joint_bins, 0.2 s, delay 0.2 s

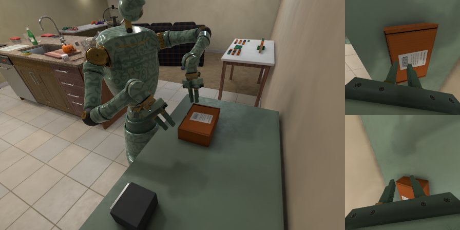R joints 46 36 -26 114 72 -104 -37, 583 -219 168, 63 21 -75, -71 -24 -67, 40. L joints 111 23 -109 101 103 -72 10, 529 44 148, 28 -16 -95, 96 1 28, 24. Torso joints 290. Base. Camera 982 -595 638, -56 57 -60, 74 68 -5

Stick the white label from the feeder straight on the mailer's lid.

128 128 128 128 128 128 128 93 138 154 126 154 130 123 129 111 128 128 128 128
